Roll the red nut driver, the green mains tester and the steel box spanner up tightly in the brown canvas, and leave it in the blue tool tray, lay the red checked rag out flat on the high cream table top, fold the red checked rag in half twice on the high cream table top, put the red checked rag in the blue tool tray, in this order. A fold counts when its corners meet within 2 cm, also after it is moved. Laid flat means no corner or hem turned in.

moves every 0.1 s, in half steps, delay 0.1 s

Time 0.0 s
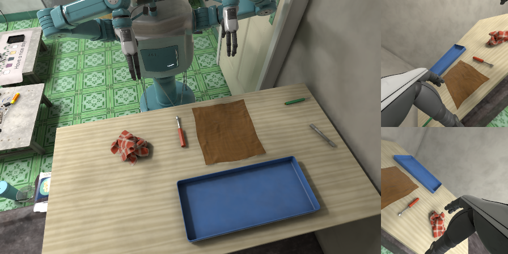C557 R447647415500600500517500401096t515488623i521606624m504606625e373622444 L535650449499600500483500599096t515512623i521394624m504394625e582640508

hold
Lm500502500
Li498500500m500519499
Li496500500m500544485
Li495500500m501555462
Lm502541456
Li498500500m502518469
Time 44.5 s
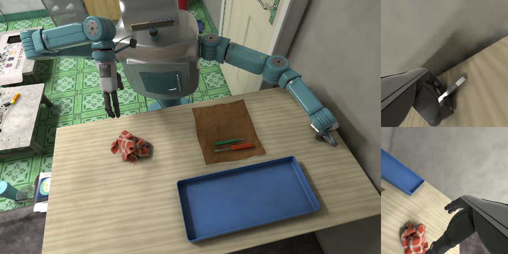C557 R437647374500600500501500400096t515488623i521606624m504606625e369622414 L641720380500600500416500447001t518466606i519443606m506456569e586670432

L498502499m500500497
R501488503e504502493 L498492499499500502500e499502502
R500472504e506496489 L498474499t501493497i501507498m500500497e493498501
R500454504498500499500e509486491 L501456503498500499500e488488498
R500444504e513474498 L500444504498500499500e483474493
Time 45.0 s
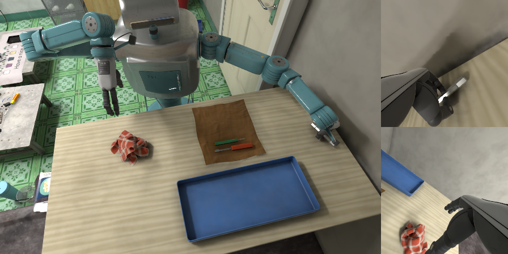C557 R437643374500600500501500400096t515488623i521606624m504606625e370622413 L641716379500600499415499447001t518466606i519444608m506456565e586670432

R501446503e512468502 L501446503t501492496m500499498e479466489
R501454498e509466505 L501452498e476462485
R499458497e508468506 L499456497e475462483
R499462497e507470504 L498460499e472462481
R500470496e505472503 L498468499e467456476
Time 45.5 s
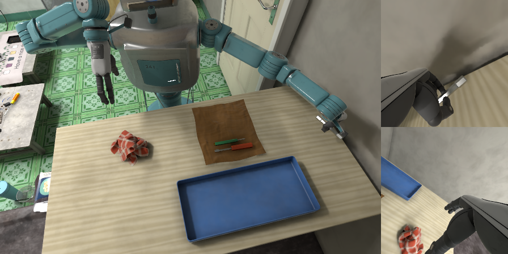C557 R437629374500600499501499400096t515488623i521606624m504606625e372614414 L641703380500600499415499447001t518466606i519444608m506455563e581661429

R500484496502500501500e504482502 L498484499503500499500e467462476
R498496495e502496496 L499498497e480482483
Le493498492
R501500498
hold
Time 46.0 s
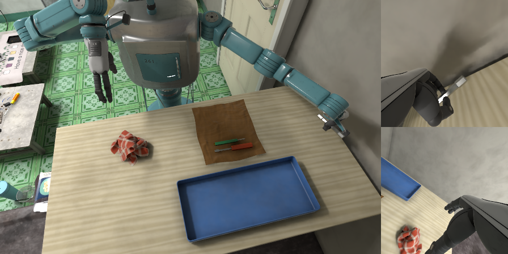C557 R437627373500600501501501400096t515488623i521606624m504606625e373611414 L641701380500600500415500447001t518466606i519444608m506455563e575655425

L501496503
R500500500 L498498499500502500500
L487500500500508500500
L472500501498514499500
L464502504498518499500
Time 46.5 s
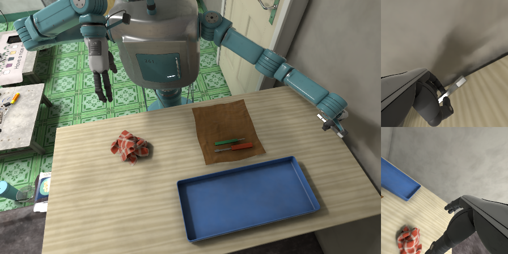C557 R437627373500600500501500400096t515488623i521606624m504606625e373611414 L639700380501600500414501450001t518466606i519444608m506455563e577657427

L456502502499524497500
L443502502499532497500
L435502504497536496500
L430502504497536496500
L431502502499536497500
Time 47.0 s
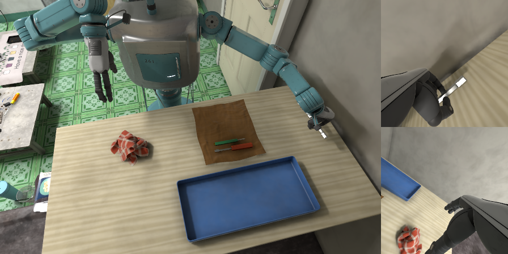C557 R437627373500600500501500400096t515488623i521606624m504606625e373611414 L626701380504600497404504474001t518466606i519444608m506455563e586665444

L432502500499538497500
L432502500498538499500
L429502501498538499500
L429502501499536497500
L431502502497536496500
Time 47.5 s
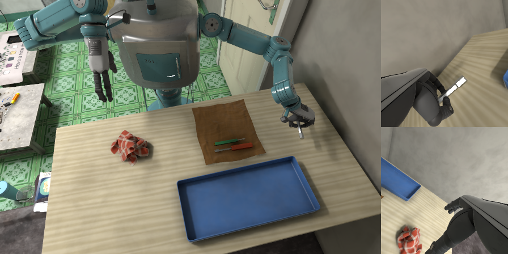C557 R437627373500600500501500400096t515488623i521606624m504606625e373611414 L608701380506600495400507507001t518466606i519444608m506455563e591664456

L433502503497538496500
L434502501499538497500
L432502500499536497500
L432502500497536496500
L432502500497538496500
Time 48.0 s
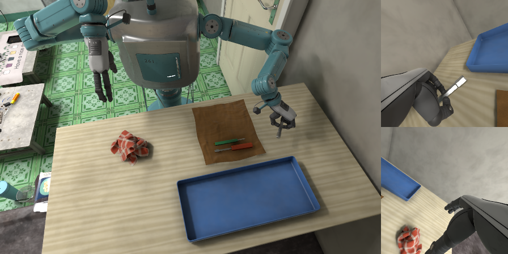C557 R437627373500600500501500400096t515488623i521606624m504606625e373611414 L590702381508599491409511539001t518466606i519444608m506455563e593661462

L432502500499538497500
L432502500499538497500
L434502501497536496500t501493497i501507496
L433502503497536496500
L431502502497536496500
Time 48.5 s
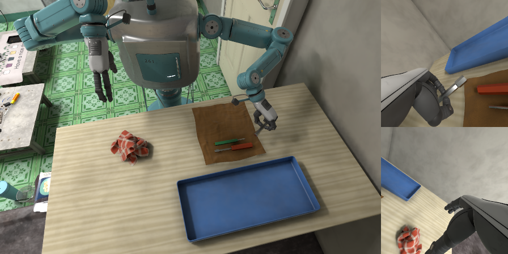C557 R437627373500600500501500400096t515488623i521606624m504606625e373611414 L572703381508599486427515567001t518466606i519444608m506455563e593659464

L432502500499538497500
L432502500499538497500
L434502501497538496500
L434502501497536496500
L438504501497536496500
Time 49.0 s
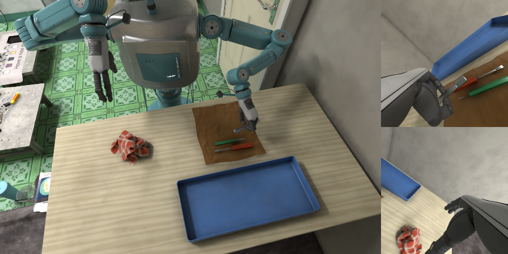C557 R437627373500600500501500400096t515488623i521606624m504606625e373611414 L554703381506598482454519587001t518466607i519444607m506455563e593662463

L444506500497538496500
L450516501499532497500
L454530501499522497500
L466544500501512498500
L482550500500506500500
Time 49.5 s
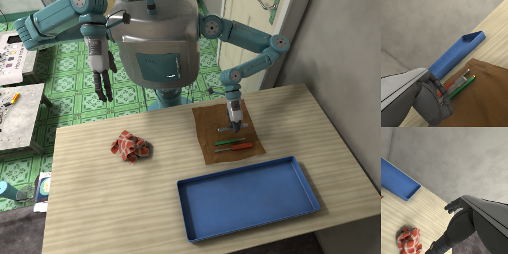C557 R437627373500600500501500400096t515488623i521606624m504606625e373611414 L541708381505598479479521596001t518466607i519444607m506455563e591667461

L496546500e496512503
L500538500
L501524503t501496498i501503498
L500512504t500500499i500501500
Lt500501500i500499500
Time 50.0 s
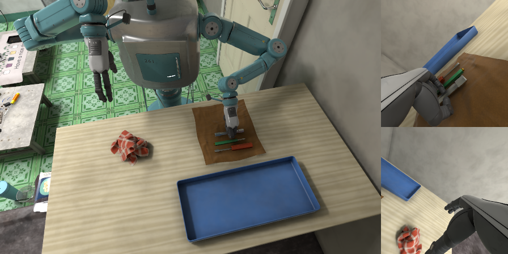C557 R437627373500600500501500400096t515488623i521606624m504606625e373611414 L540718382504598479480521596002t518466607i519443608m506455563e590671462

Lt500502500i500499500
Lt500503500i500498499
Lt500503501i500497500
L500492500t499506500i499492500m500501504
L500480500t500503499m500501506
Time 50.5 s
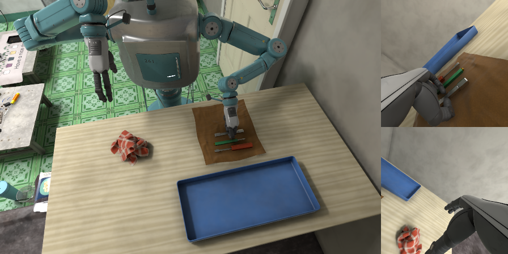C557 R437627373500600500501500400096t515488623i521606624m504606625e373611414 L540717382504598479480521596009t518471607i518439608m506456563e590671462

L500466500t500501499m500500507
L499456502m500500506
L502446492m500500505
L507438474m500500504
L510438451
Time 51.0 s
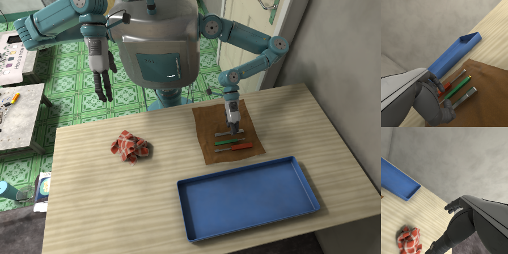C557 R437626374500600500501500400096t515488623i521606624m504606625e373611414 L540707381504598479480521596012t518472606i518434607m506456572e591668461

L515446429m500500501
L518454423
L516464431
L511476454
L505490478
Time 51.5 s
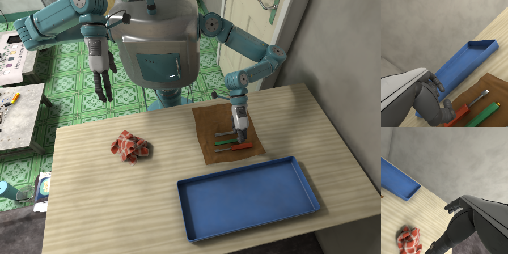C557 R437627373500600500501500400096t515488623i521606624m504606625e373611414 L544695364504598480480521596012t518472606i518434607m506456574e587671450

hold
L500500500
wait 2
Lt500503504i499496506m500500504
Lt500513514i499484515m499497521
Lt502527517i500470516m498475542
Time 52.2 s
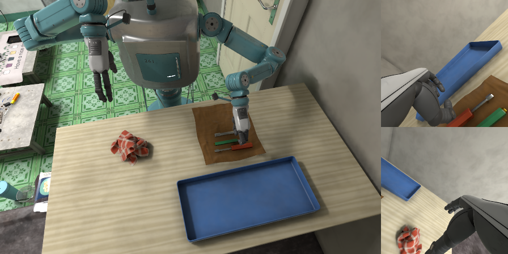C557 R437627373500600500501500400096t515488623i521606624m504606625e373611414 L544694362504598479480521596015t518474609i517431612m506457577e586672448

Lt499531513i503467509m498452544
Lt500526504i505479502m499443528
Lt497513499i504492499m500466510
Lt497506498i502498499m500481500
Lm500492499
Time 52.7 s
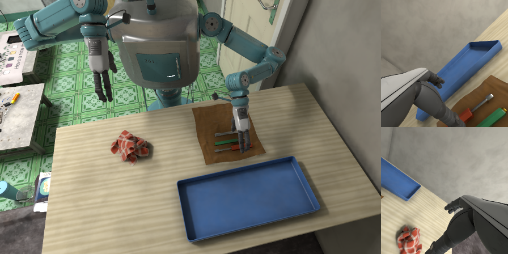C557 R437627373500600500501500400096t515488623i521606624m504606625e373611414 L544694362504598479480521596096t517510624i521396625m504400626e586672448

hold
hold
hold
B498503502
B493513509
B487527519
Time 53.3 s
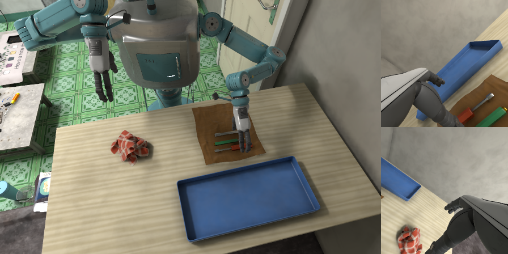C557 R438627374500600500501500400096t515488623i521606624m504606625e374611414 L545694363504598479480521596096t515512623i521398625m504394625e586672448

B481539528
B477545532
B477545532
B480539527
B486528519
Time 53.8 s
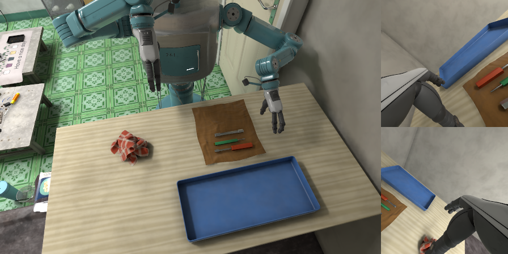C557 R474626384500600500512500401096t515488623i521606624m504606625e403611417 L581694385506598480470521593096t515512623i521398626m504394625e610672472

B494513509
hold
hold
hold
hold
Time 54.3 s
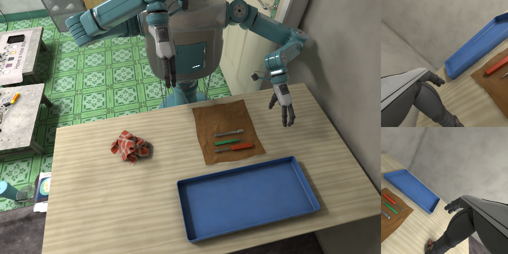C557 R482627387500600500514500401096t515488623i521606624m504606625e413611418 L589694390507598480467521592096t515512623i521398626m504394625e619672481

hold
hold
hold
hold
hold
